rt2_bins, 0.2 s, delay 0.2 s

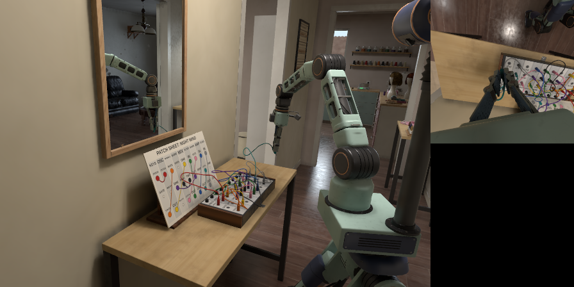R 223 -516 1025, 6 -1 -100, -6 100 -2, 11. Base. Camera 409 964 1450, 8 -96 -28, -100 -9 3

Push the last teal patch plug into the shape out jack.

0 138 153 122 127 106 109 255 128 128 128
